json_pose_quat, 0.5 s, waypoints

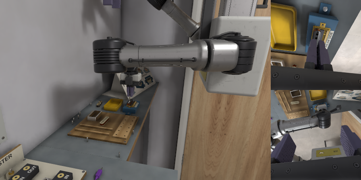R 500 30 487, 0 0 -100, 0 -100 0, 94. L 419 2 79, 0 1 -100, -100 1 0, 3. Base. Camera 211 849 381, 20 -93 -31, -97 -22 3
{"right": {"position": [0.500, 0.030, 0.487], "rotation": [0.001, 1.000, 0.000, 0.000], "gripper": 0.094}, "left": {"position": [0.419, 0.002, 0.079], "rotation": [0.003, -0.704, 0.711, 0.002], "gripper": 0.003}, "base": [0.000, 0.000, 0.000]}

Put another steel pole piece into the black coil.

{"right": {"rotation": [0.000, 1.000, 0.000, 0.000]}, "left": {"position": [0.418, -0.005, 0.071], "rotation": [0.002, -0.704, 0.711, 0.001], "gripper": 0.000}}
